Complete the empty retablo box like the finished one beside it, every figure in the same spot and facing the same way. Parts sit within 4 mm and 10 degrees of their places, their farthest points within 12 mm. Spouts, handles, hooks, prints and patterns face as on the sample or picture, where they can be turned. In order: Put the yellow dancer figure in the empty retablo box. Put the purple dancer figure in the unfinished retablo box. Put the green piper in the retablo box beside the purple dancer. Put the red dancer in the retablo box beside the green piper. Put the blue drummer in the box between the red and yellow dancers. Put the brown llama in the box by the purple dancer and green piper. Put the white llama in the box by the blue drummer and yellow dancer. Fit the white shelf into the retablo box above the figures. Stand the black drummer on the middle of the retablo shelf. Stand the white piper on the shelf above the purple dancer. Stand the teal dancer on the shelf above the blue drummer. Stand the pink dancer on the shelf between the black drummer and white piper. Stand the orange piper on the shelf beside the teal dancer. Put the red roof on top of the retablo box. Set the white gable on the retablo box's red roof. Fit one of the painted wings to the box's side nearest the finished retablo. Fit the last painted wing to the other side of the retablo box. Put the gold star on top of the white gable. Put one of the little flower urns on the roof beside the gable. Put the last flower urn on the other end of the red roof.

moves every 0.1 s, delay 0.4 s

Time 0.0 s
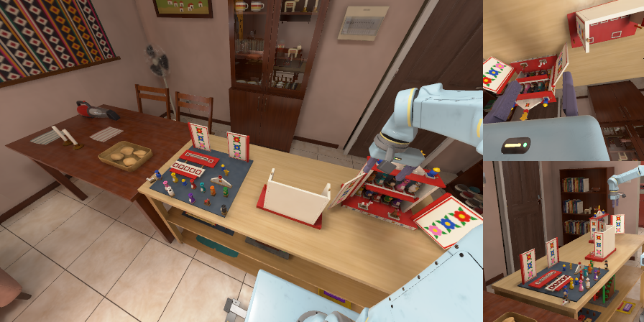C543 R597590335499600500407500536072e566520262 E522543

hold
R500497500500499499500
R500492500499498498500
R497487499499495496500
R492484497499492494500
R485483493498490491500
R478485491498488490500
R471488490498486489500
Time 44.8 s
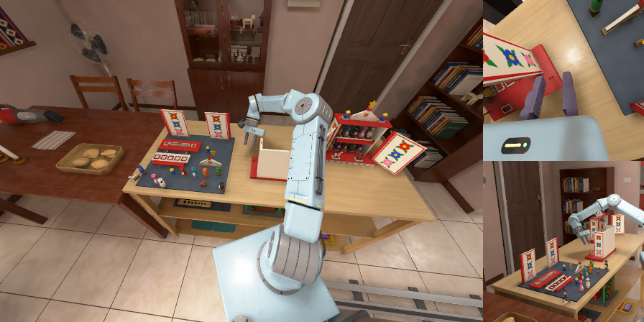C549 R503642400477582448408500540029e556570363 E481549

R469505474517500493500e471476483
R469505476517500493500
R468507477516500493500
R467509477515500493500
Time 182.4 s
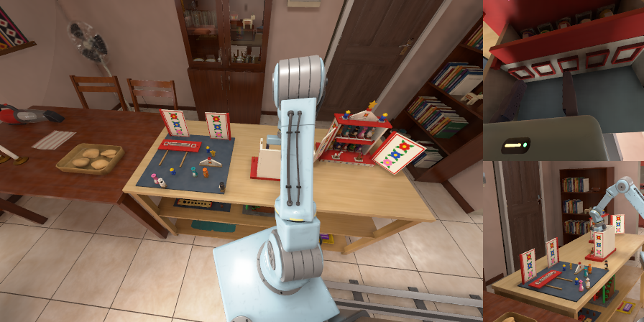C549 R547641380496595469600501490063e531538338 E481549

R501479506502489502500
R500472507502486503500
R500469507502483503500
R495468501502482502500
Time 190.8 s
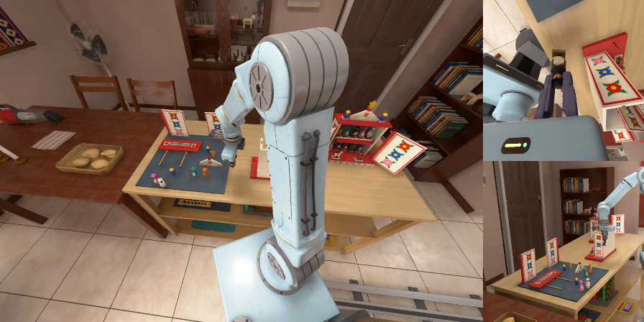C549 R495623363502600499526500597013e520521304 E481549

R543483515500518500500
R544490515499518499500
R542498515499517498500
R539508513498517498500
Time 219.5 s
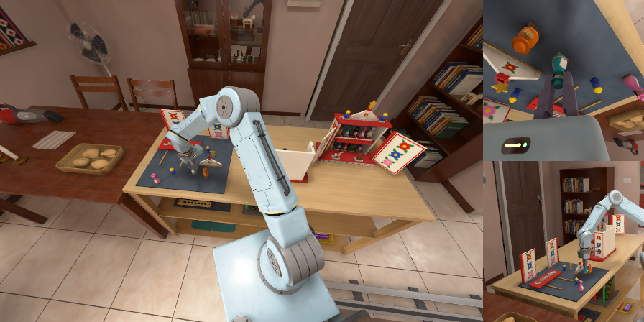C549 R438657374500600499432499427013e499558348 E481549

R528461504500518500500
R530459505500519500500e525475482
R530460505500519499500e524477482
R530462505500518499500
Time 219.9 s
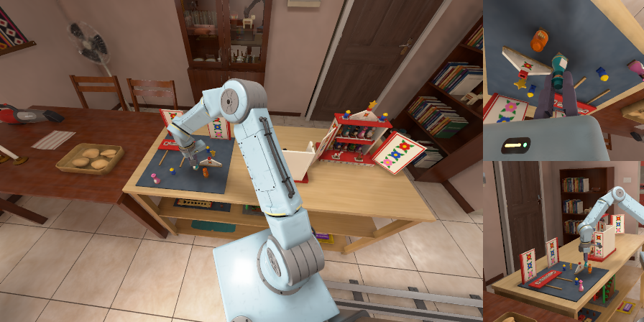C549 R443647375500600499421499439013e503550344 E481549

R529465504500518500500
R530468505500518500500
R531471505500518500500
R530474505500519500500
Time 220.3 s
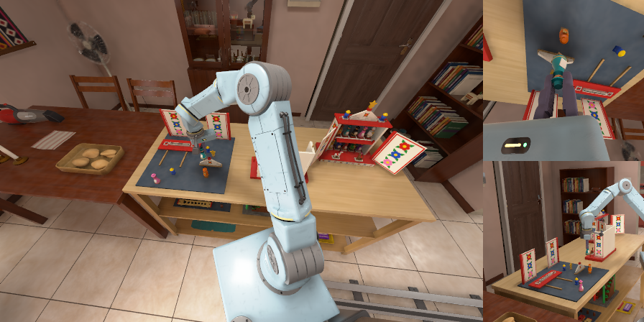C549 R456629378500600500407500464013e514539336 E481549

R529478505500519500500
R530480505500518500500
R530483504500518500500
R530486505500518500500
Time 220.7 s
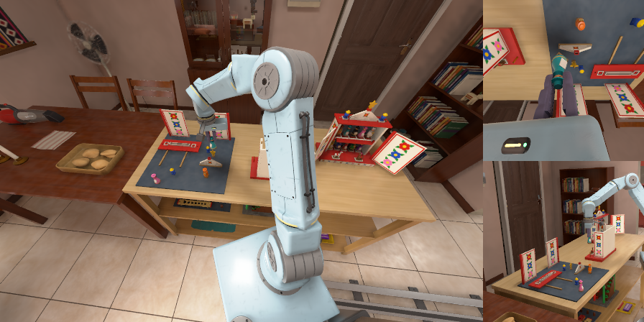C549 R469615380500600500400500491013e522531327 E481549

R529489505500518500500
R530490505500519500500
R530491504500519500500
R530492505500518500500
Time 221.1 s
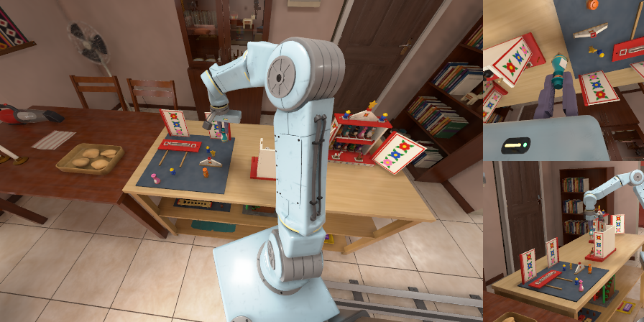C549 R482606382500600500402500520013e527527320 E481549

R529494505500518500500
R529495505500519500500
R530497505500519500500
R530498505500518500500
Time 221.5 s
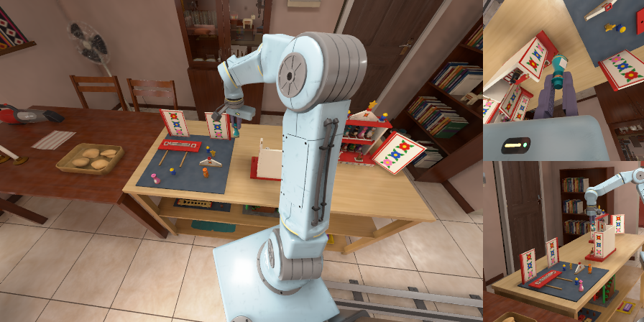C549 R495601384500600500412500547013e531524315 E481549

R529499505499518500500
R529500504499518500500
R530503505500518499500
R530504505500518499500
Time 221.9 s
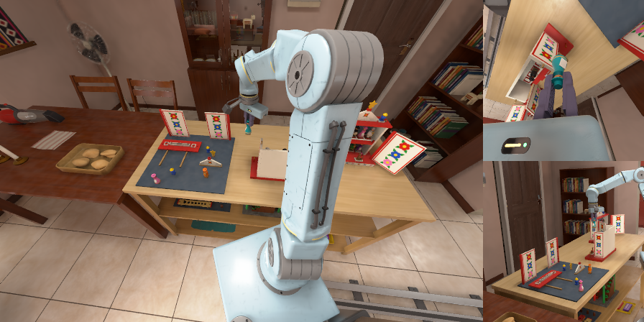C549 R508599387500600500429499570013e534523313 E481549

R529505505500519500500
R530506505500519500500
R529507504500518500500e510502504
R529508505500518500500
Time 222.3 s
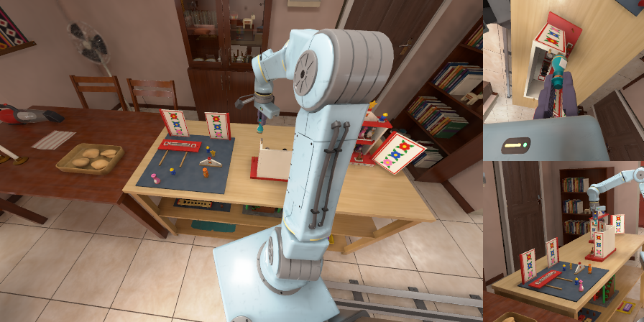C549 R521599389500600500451500587013e536523313 E481549

R530510505500518500500
R529511504500519500500
R528513504500519500500
R527514503501518500500
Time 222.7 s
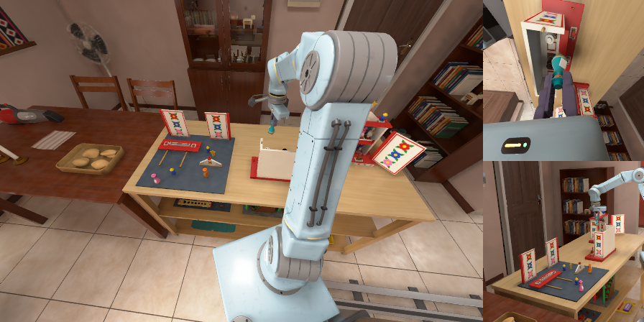C549 R534602391500600499478501598013e539524315 E481549

R525516501500518500500
R523517497500518500500
R520519493500519500500
R516520489500519500500
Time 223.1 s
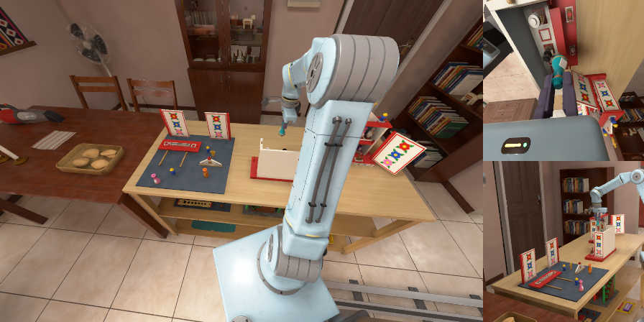C549 R547607393500600499507501600013e543526318 E481549

R512523485500518500500
R508525482500517500500
R504523481500515500500
R501521481500513500500
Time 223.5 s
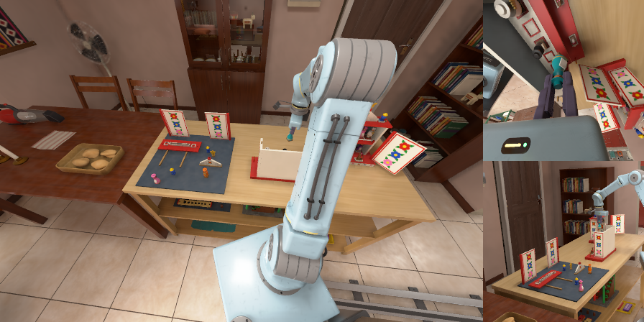C549 R557615392500600499535501594013e545527321 E481549

R499515485500509500500
R499509491500506500500
R500504496
hold
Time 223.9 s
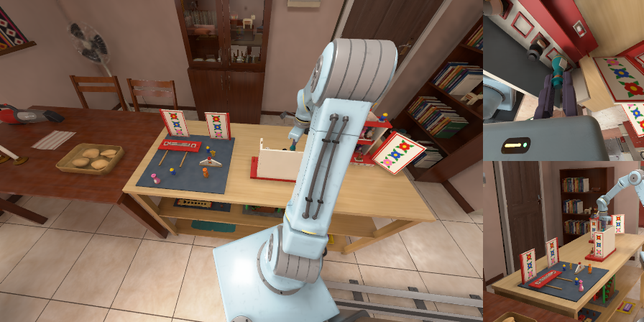C549 R561625385500600500558501582013e545527321 E481549

hold
hold
hold
hold
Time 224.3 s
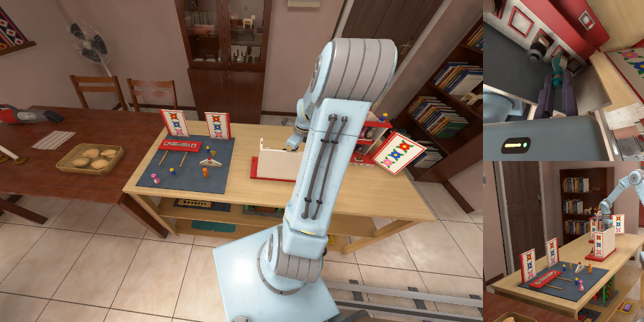C549 R561630380500600499566501575013e545527320 E481549

hold
R500502500500501500500
R500505500500502500500
R500508500
R500509500
R500509500
R500508500
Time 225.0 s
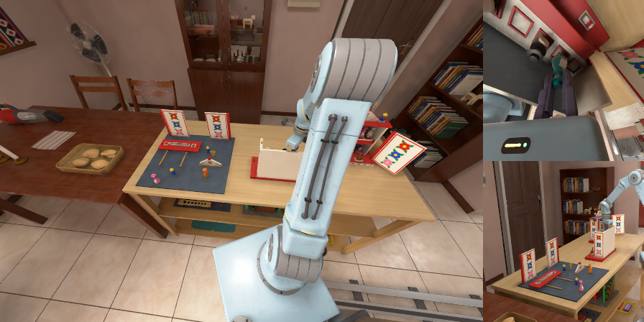C549 R561630381500600499566501575013e545527320 E481549

R500505500
hold
hold
R500501500500500500510
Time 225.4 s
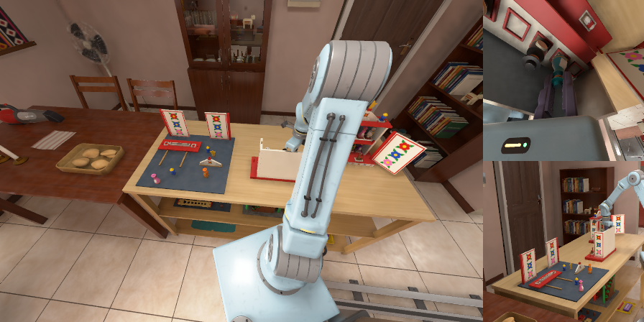C549 R561634381500600500567501574013e545528322 E481549

R500501500500500500507
hold
hold
R500499500
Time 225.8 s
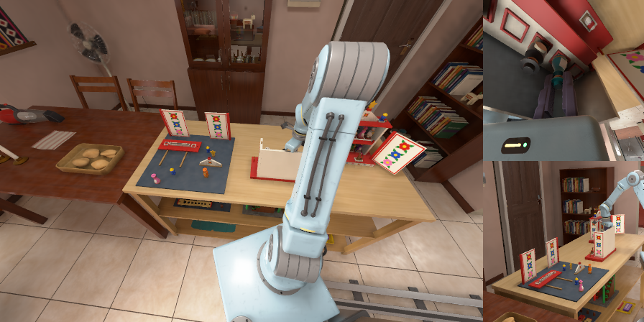C549 R561635381500600499567501574014e545528323 E481549

R500496501
R501490501
R501484500e502495490
R500483500
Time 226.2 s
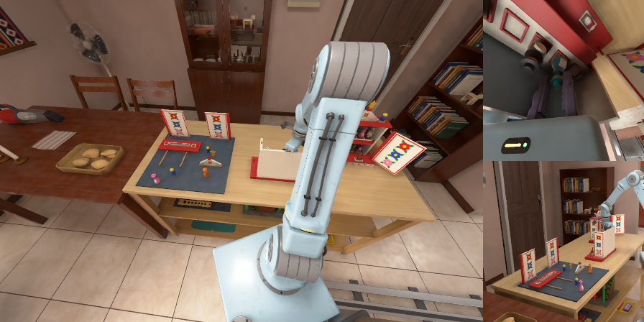C549 R561635381500600499567501574020e545528323 E481549

R500487500
R500493501
hold
R500500500
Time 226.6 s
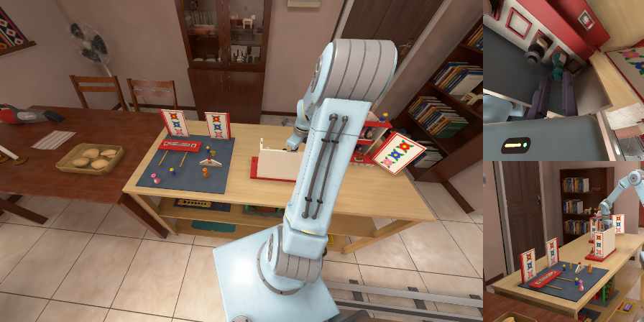C549 R562630381500600499567501574020e545527321 E481549

hold
hold
R497497501500499500500
R493494503500496500500
R488491504500492500500
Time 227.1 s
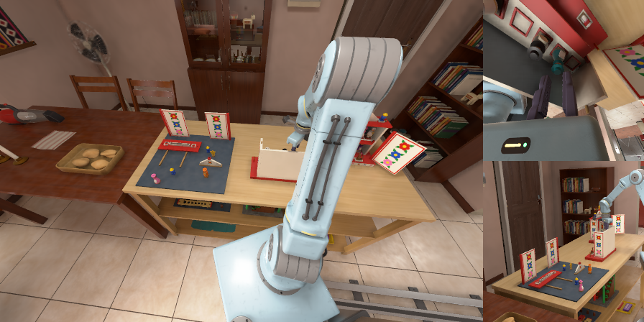C549 R562627381500600499567501574020e545526319 E481549

R484490505500489500500
R481489504500486500500
R479489504500483500500
R478489503500482500500
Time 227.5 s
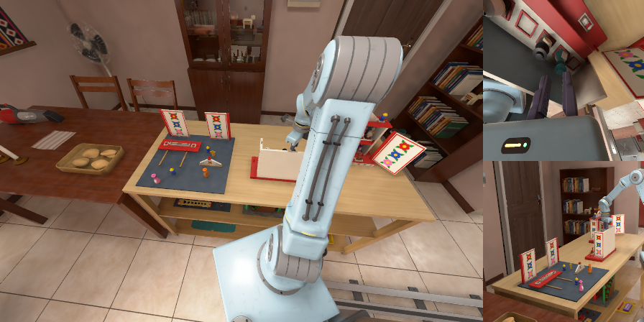C549 R560625382500600499564501577020e545526318 E481549

R479490502500482500500
R480492501500482500500
R481492501500482500500
R480493501500482500500
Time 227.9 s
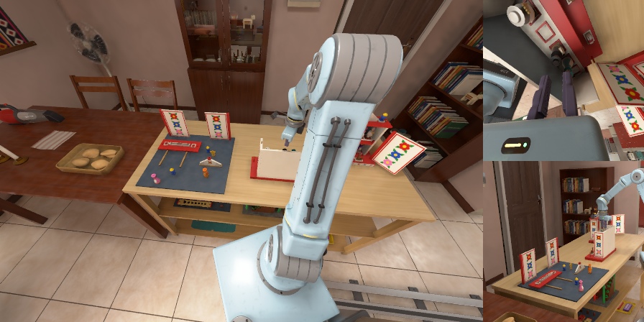C549 R551620383500600499544501590020e542525316 E481549

R481493500500482500500
R481494500500482500500
R481494500500482500500
R480495500500482500500
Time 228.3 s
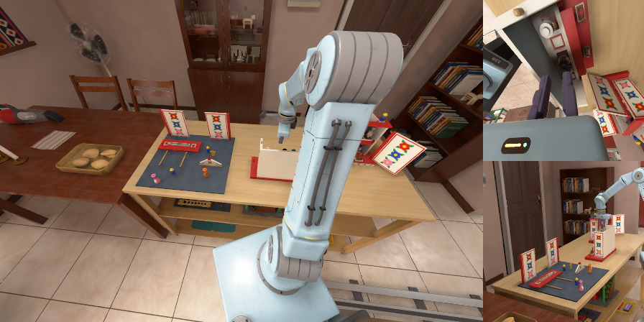C549 R542617384500600499518501598020e540524314 E481549

R480495499500483500500
R479496499500482500500
R479497499500482500500
R478498498499482500500
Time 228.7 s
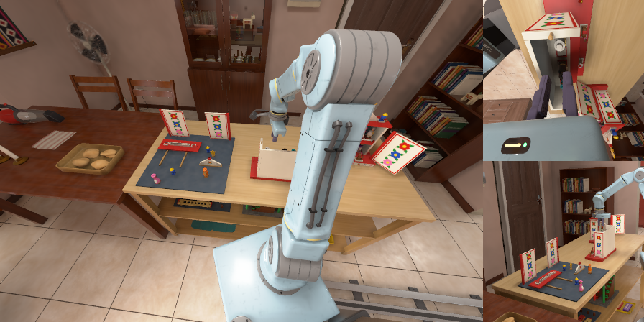C549 R534614384500600500490500600020e539523313 E481549

R478498498499482500509
R477499498500482500500
R477500497500482500500
R476501496500482500500
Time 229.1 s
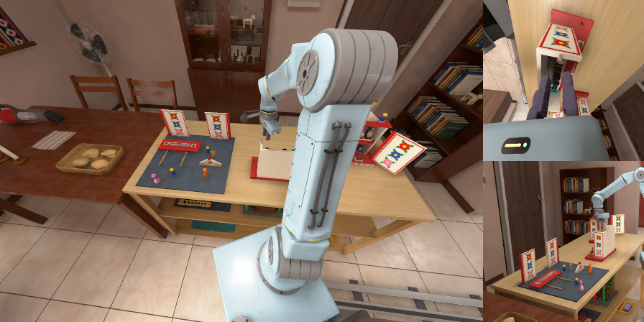C549 R524612383500600499464501593020e537523312 E481549

R476502497500483501500
R476503497500483501500e499502504
R477504497500484500500
R482503497500487500500
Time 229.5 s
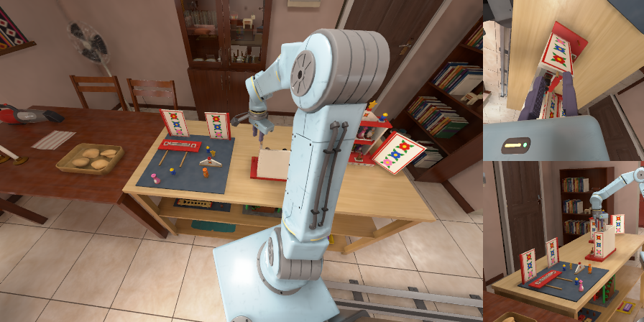C549 R514612382500600499439501579029e535523313 E481549

R485502497500490500500
R488502498500492500500
R488503498500492500500
R484504497500490500500
